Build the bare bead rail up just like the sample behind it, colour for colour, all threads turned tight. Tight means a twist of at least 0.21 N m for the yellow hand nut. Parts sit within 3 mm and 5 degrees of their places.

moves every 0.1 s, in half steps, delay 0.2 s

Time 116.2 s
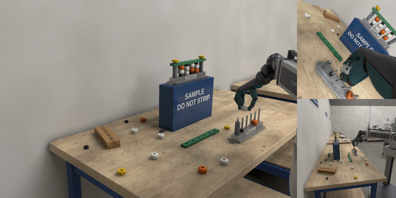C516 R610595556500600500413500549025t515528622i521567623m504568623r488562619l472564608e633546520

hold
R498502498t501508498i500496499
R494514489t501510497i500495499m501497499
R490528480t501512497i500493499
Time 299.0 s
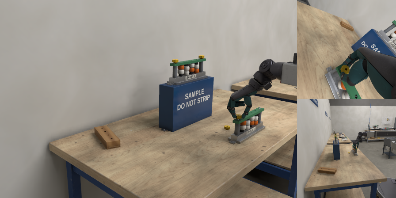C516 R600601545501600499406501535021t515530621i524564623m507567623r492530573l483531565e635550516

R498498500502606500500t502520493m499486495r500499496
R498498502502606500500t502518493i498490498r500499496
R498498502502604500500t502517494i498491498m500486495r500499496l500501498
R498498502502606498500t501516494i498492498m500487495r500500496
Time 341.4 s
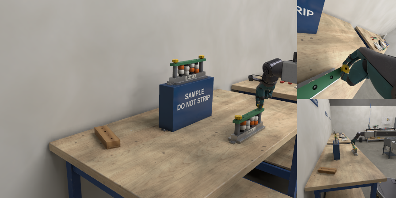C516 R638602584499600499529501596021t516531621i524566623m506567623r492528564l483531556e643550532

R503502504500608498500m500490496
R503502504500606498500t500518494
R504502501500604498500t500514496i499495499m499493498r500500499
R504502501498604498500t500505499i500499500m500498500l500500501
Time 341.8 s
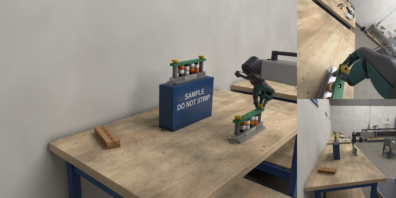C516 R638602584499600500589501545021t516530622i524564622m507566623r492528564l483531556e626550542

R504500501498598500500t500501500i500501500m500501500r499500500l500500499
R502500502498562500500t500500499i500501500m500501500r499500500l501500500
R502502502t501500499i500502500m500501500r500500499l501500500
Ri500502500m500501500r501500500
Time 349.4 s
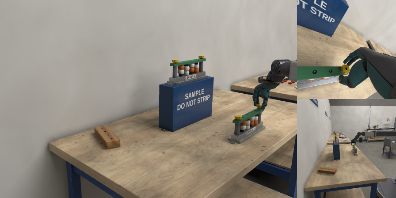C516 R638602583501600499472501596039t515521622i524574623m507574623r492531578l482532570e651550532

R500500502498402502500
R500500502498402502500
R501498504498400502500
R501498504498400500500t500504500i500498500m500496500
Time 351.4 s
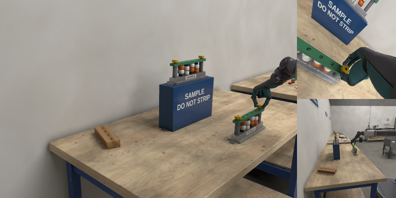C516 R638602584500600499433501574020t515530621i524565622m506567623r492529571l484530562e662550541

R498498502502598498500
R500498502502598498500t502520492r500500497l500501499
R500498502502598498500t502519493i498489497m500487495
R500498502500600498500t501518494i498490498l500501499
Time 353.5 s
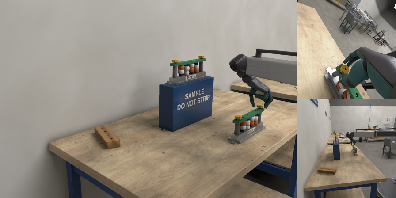C516 R638601584501600500596499471038t515521622i524574623m506574623r492530571l482530563e619550565

R500500498500408500500r500501503
R498500498500402500500l500501502
R498500498502402500500r500501501l500501502
R500498500502400500500
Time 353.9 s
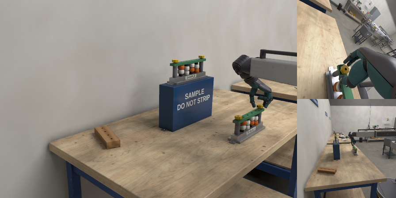C516 R638602584500600499599500514038t515521622i524574623m506575623r492530577l482532569e620550554

R500498500502400500500
R500500498502402500500
R500500498500402502500
R502500500500400502500
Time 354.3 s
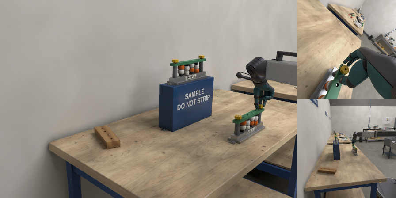C516 R638601584500600499563501577039t515521622i524574623m506575623r492531578l482533570e631550537

R502498500502402502500
R502498500502402502500
R502498502500402502500
R502500502500402502500
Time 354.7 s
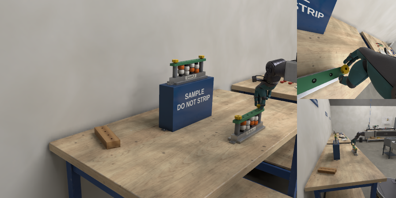C516 R638602584501600499503501600039t515521622i524574623m506575623r492531578l482533570e648550532

R500500502500402502500
R500500502498400502500
R500498502498400502500
R500498502498400502500t500501500m500498499
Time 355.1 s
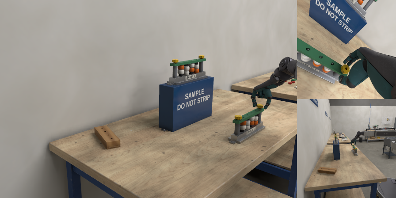C516 R638602583501600500435501576039t515521622i524574623m506575623r492531578l482533570e662550542

R501500504498402500500t500504500i500496500m500494499
R499500504498404500500t500508500i500493500
R498500502498430502500t499505500i500495500m500495500
R498500502498470500500t499504500i500495500m500496500
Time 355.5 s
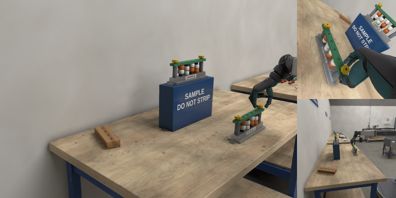C516 R639602583501600501400501503036t516522622i524573623m506573623r492531578l482533570e667550561

Rt500504500i500496500m500496500
R500498500t500504500i500496500m500501500
Rt501507498i499497499m500497499
R500500500t502518493i498491497m500490496r500499496l501499497
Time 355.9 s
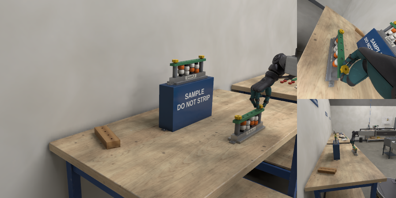C516 R638602584500600500404500472025t515527622i524567623m506568623r492531578l482533570e665550570

R498500500500512500500t502516494i498492498l502499496
R498500500500550500500t502517494i499491498r500499496
R498500498500582500500t502518493i499491498m500489496r500499496l502500496
R500500498500594502500t501519493i499490498r500499496l501499496
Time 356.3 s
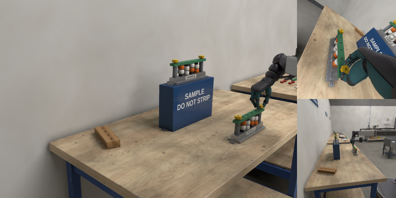C516 R638602584500600500404500473022t515529622i524565623m506567622r492531577l482532569e666550569

R500498500502598502500t503522492i498489498m499487496r500499496
R498498500502600500500t503524491i498488497m499486495r500499496l501499496
R498500500502598500500r500499496l501500496
R498500500502598500500t503522491i498489497m500487495r500499496
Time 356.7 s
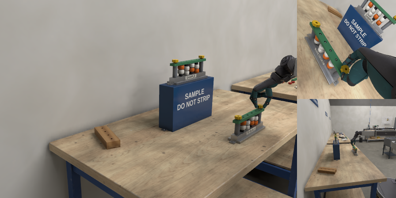C516 R638602584500600499409500541021t514530621i524565623m506567623r492529572l483531563e667550551

R498498500502598498500t503519493i498490498m500488496r500499496l500500497
R498498500502598498500t503518494i498491498m500489496r500500496
R498498502502598500500t503516494
R498500502502598500500t502515495i498491498m500490497r500500497
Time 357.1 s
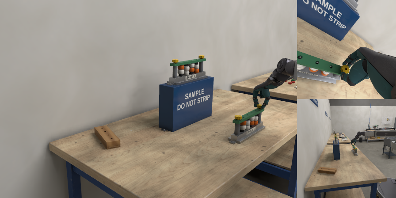C516 R638602584500600499461501592021t514530621i524565623m506567623r492528568l484531559e656550535

R498500502502598498500t502514495i498492498r500501497
R498498502500598498500m500491497
R500498502500600498500t502513496
R500498502500600498500i499492498
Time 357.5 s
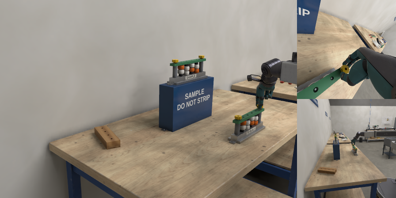C516 R638602584499600500533500594021t515530622i524565623m506567623r492528565l483530557e639550532

R500498502500598498500
R500500502498598498500t501514495
R500500502498600498500t500509497i499495499m500494498
R500498502498600498500t500502500i500499500m500499500r500500499
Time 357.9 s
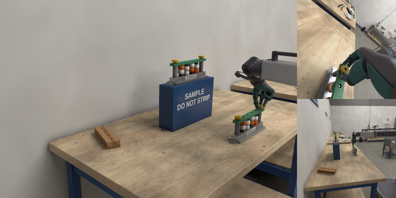C516 R638602584499600501588500547022t516529622i524565623m506567623r493529564l483530557e624550544

R500498502498586498500t500499500i500501500m500501500r500500501
R500498502498548498500m500501500r499500500
R500500500498516500500i499501500m500501500r500500499
R500500500t501499500i499501500m500501500r500500499
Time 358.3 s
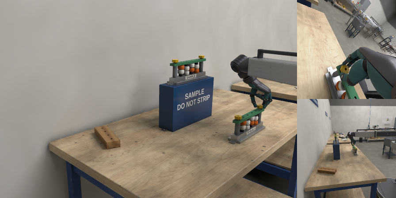C516 R638602584500600501597500477024t515528622i525566623m506568623r493529564l483530557e619550563

Rt501497500i499504500m500504500
Rt501492500i500508500m500506500r500500503l500501504
Rt500494500i500507500m500504500r499499505l500500505
Ri500504500r499501509l499501510
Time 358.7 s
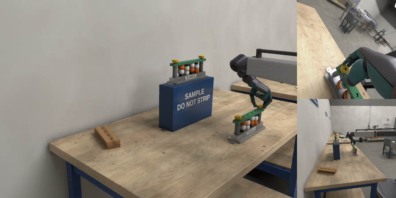C516 R638602584500600500596500470028t515526622i524568623m506570623r493529565l483530557e619550565

Rl499501506
R500500500500484500500t499500500l500501504
R498500500500446500500r500501503l500501502
R498500500500416500500r500501503l500501502
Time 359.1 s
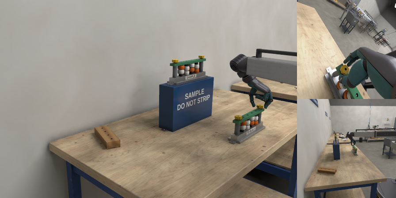C516 R638602584500600500596500471039t516521622i524575623m506574623r492529573l482531565e619550565

R500498498500404500500l500501502
R500498498500400500500r499501502l500501504
R500500498502402500500
R500500500502402500500
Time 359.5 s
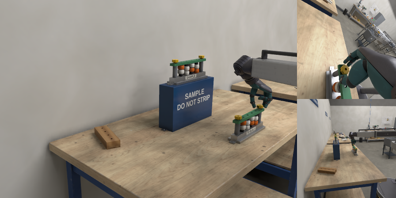C516 R638602584500600499597500524039t515521622i524575623m506574623r492530576l482532567e621550551

R500500500502402500500
R500500498500402502500
R502500498500402502500
R502498500502402502500
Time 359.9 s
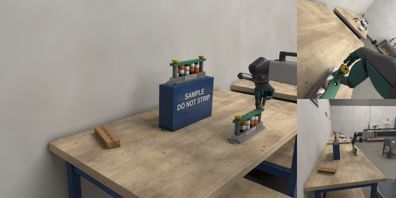C516 R638602584501600499555500583039t515521622i524575623m506574623r491531578l482533570e633550535

R502498502502404502500
R502500502500404502500
R500500502500402502500
R500498502500402502500
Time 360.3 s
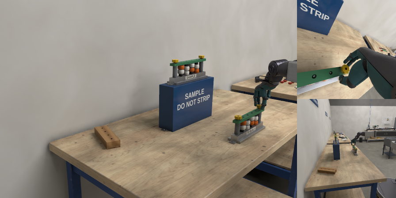C516 R638602583501600499484501599039t515521622i524575623m506574623r491531578l482533570e650550532

R500498502498402502500
R500500502498402502500
R500500502498400502500
R500500502498400500500t500503500i500497500m500496500
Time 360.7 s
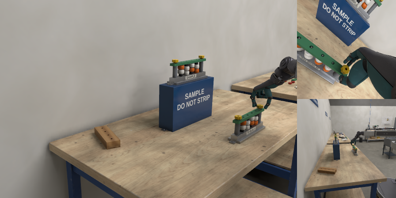C516 R638602583501600500422501563039t515521622i524575623m506574623r491531578l482533570e663550544

R501498504498402500500t500507500i500493500m500494500
R501498504498418502500t500505500i500494500m500494500
R498500502498456502500t500505500i500494500m500494500
R498500500498486500500t500504500i500495500m500495500
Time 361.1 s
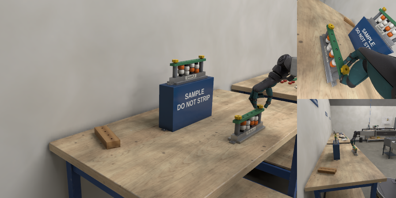C516 R638602584501600501400501493033t515523622i524572623m506571623r491531578l482533570e667550564

Rt500504500
Rt501508497i499496499m500495498r500500499l501500500
R500500500498516500500t502518493i499491497m500490495r501499496l501499497
R500500500500554500500t502521492i499490497m500488495l502499496
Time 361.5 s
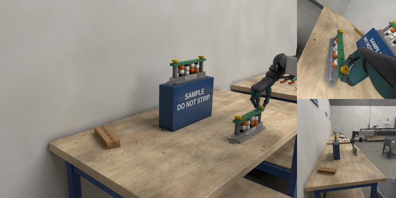C516 R638602584500600501404500473025t515527622i524566623m506567624r491531578l482533570e666550569

R498500500500584500500t501513496i499494499m500492497r500499496
R498498498500596500500t502515495i499494498m499491496r500499496l502499496
R500498500502598500500t503519493i498492498m499489495r500499496l501499496
R498498500502598500500t503520493i498491498m499487495r500499496
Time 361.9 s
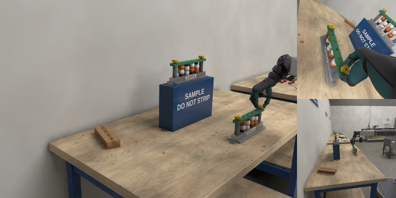C516 R638602584500600500400500509022t515529621i524564622m507566623r492530575l483532566e667551560

R498498500502598500500t503522491i498489497m500486494r500499496l501499496
R500498500502598500500t503523491r500499496l501500496
R500498500502598500500t503522492r500499496
R498498502502598498500t503521492r500499496l500500498
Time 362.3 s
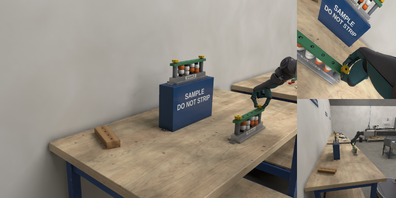C516 R638602584500600499432501574021t515529621i523565623m506566623r492529571l484530562e662550541

R498498502502598498500t503520492r500500496l500500498
R498498502502596498500
R500498502502598498500
R500498502502598498500t503519493i499490498m499486495r500500497l500501500
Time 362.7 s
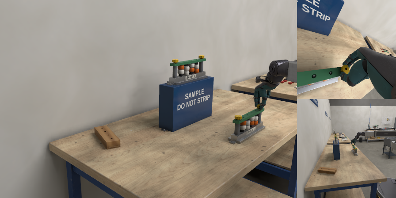C516 R638602584499600499500501600021t515530621i524565622m507566623r492528567l484530558e647550532

R500498502500598498500
R500498502500598498500
R500498502500600498500t502518493m499487495r500501498
R500498502500598500500t502517494i498492498m499488496
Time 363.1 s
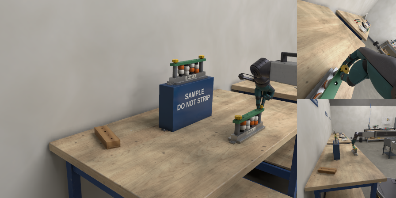C516 R638602584499600500560500580021t515530621i524565623m507566623r492528565l483531557e630551537

R500498502500596500500t501511497i499495499m499493498r500500499
R500498502498596500500t500502500i500499500m500499500r500499500
R500498502498582500500t500500499i500501500m500501500
R500498502498544500500t500500499
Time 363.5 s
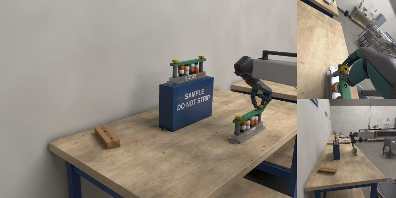C516 R638602584500600501600500508022t516529622i524564623m506566623r492529564l483531556e620551554

R500500500498512500500t501499500i500501500m500500499
Ri500501500m500500499
R500500500t500496500i500505500m500504499
Rt500494500i500508500m500507500r500500503l499501504
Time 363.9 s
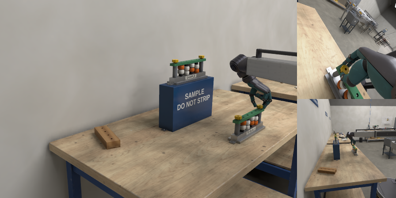C516 R638602584500600500596500471025t515527621i524566623m507568623r492528565l483531557e619551565

Rm500506500r499502507l499500508
Rt500497500i499504500m500503500r499502507l499500510
R500500502500482500500r499501506l500500506
R498500500500442500500r500501503
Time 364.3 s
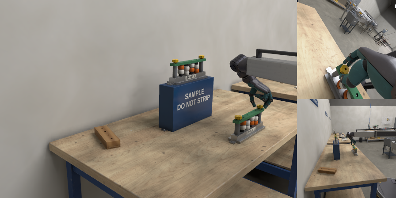C516 R638602584500600500596500471036t516522622i525573623m507574623r492528568l482532560e619551565

R498500498500412500500r500501503l500501502
R500500498500402500500r500501503l500501502
R500500498500402500500r500501503l500501502
R500498500502402500500r500501503l500500504
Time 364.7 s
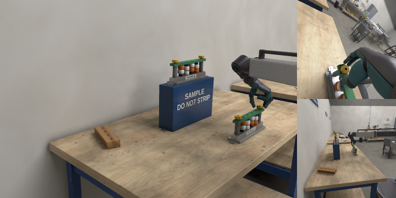C516 R638602584500600499600500508038t515521621i524574623m507574623r492530574l482532566e620551555

R500498500502400500500
R500500498502402500500
R500500498500402502500
R502500498500400502500
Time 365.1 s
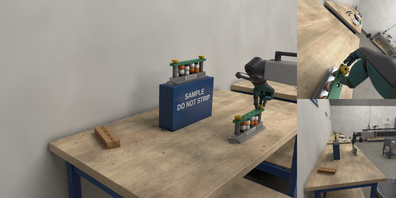C516 R638602584501600499567500574038t515521621i524574623m507574623r492531578l482532570e630550538

R502498500502400502500
R502498502502402502500
R502500502500404502500
R502500502500402502500
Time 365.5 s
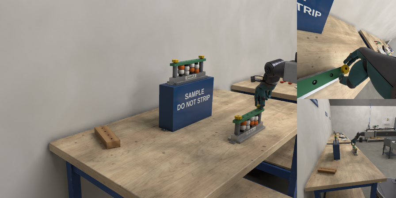C516 R638602583501600499499501600038t515521621i524574623m507574623r492531578l482532570e647550532

R500498502498400502500
R500498502498400502500
R500500502498402502500
R500500502498402502500
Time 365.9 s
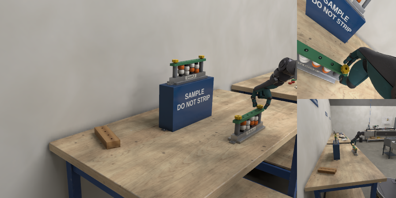C516 R638602583501600500432501573038t515521621i524574623m507574623r492531578l482532570e662550541

R501498504498400502500t500502500i500497500m500497500
R499500504498402500500t500506500i500493500m500494500
R498500502498420500500t500509500i500494500m500491500
R498498502496458501500t499503500i500495500m500495500
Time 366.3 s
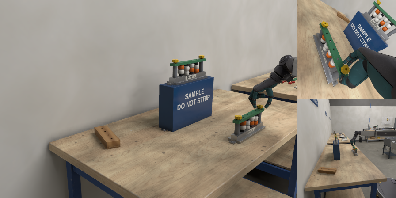C516 R638602583501600501400501507037t515522621i524574623m507574623r492531578l482532570e667550560

Rt499503500i500495500m500495500
R500500500t500503499i500497500m500497499r500500499
Rt501515495i499492498m499492497r500499496l501500497
R500500500500520500500t503526489i498488496m499486494l502499496
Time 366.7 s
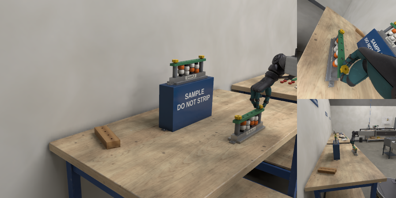C516 R638602584500600500404500471026t515527622i524567623m507568623r492531578l482532570e665550571

R500500500500558500500t503526489i498487496m499486494r500499496
R500500500502586500500t503527489i498486496m499484493r500499496l502500496
R498498500502596500500t503527489r500499496l502500496
R498498500502600500500r500499496
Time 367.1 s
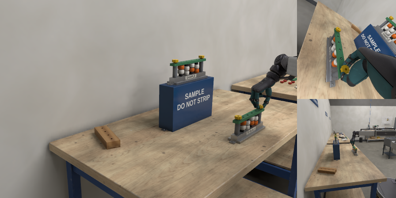C516 R638602584500600500402500482021t515530621i523565622m506567623r492531575l482531567e667551565

R498498500502600500500t503525490m500485494r500499496l501499496
R500498500502598500500t502523491i498488497m500486495r500499496l500499496
R500498500502598500500t502521492i498489497m501487495r500499496
R498498500502598500500t501519493r500499496l500500498
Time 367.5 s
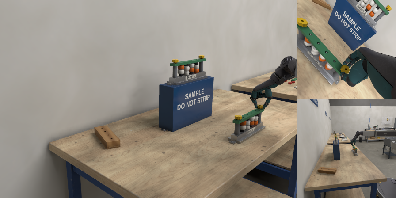C516 R638602584501600499420501560020t515530621i524564623m505566623r492529571l484531562e664550545

R498498500502598500500t501517493i499489497m500487495r500499496l500501498
R498498500502598500500t501516494i499490497m499488495r500500496
R498498502502598498500i499490498l500501499
R498498502502598498500t501517494i498490498m500487495
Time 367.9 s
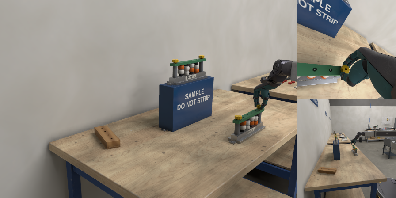C516 R638602584499600499482501598021t515530621i524565623m507567623r492528567l483530558e651550533

R498498502502598498500t502519493i498489497m500486495r500501498
R500498502500598498500
R500498502500600498500
R500498502500600498500
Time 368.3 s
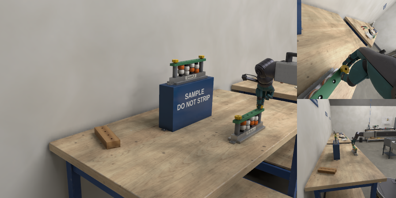C516 R638602584499600500545501589021t515530621i524565623m506567623r492528565l483531557e634551535

R500498502500600498500
R500498502498598498500t501511497i499494499m500493498
R500498502498596500500t500501500i500499500m500499500r500500499
R500498502498580500500t500499500i500501500m500501500r500499500
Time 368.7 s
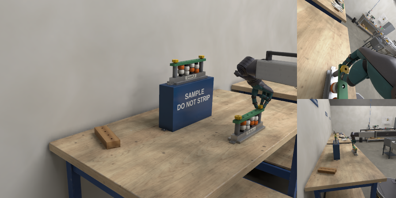C516 R638602584500600501597500525021t515530621i524564622m507566623r492529564l483531557e621551550

R500498502498542498500r499500500
Rt501500500i500501500m500501500r500501500
Rt501500500i500501500r500501500
Rt501496499i500505500m500504499
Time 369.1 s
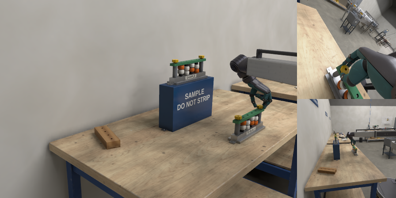C516 R638602584500600501596500471025t515527622i525566623m507569623r492528565l483531557e619551565

Rt501493500i499508500m500505499r499500503l500499505
Rt500494500r499501506l500499507
Ri499504500r499501506l500500506
R498500500500478500500l500500506
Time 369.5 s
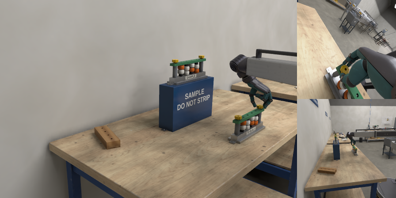C516 R638602584501600500596499471032t516524621i524570623m507572623r492529566l483531558e619551565

R498500500500438500500r500501503l500502508
R500500498500412500500r500501503
R500500498500404500500r500501503
R498500498500402500500r499500502
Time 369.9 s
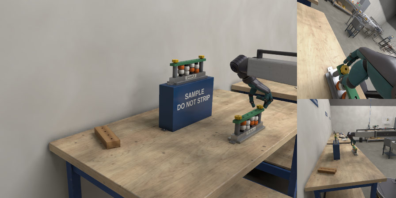C516 R638602585500600500600500492038t515521622i524574623m507574623r492530573l482531565e619551560

R500500498500402500500r500500502
R500500498500402500500
R500500500502402502500r500500501
R500498500502404502500
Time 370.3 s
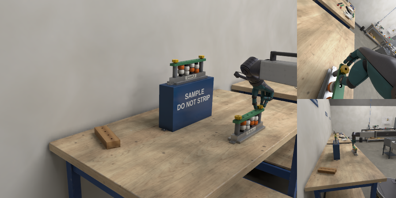C516 R638602584500600499580500561039t515521622i523574623m507574623r491531577l482532570e626551541

R502498500500402502500
R502500500500402502500
R502500500500404502500
R502498502500402502500
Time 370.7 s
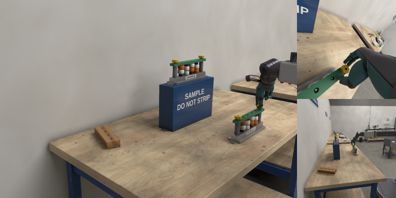C516 R638602584501600499526501596039t515521622i523574623m507574623r492531578l482532570e643550532

R502498502500402502500
R500500502500402502500
R500500502500402502500
R500500502498402502500
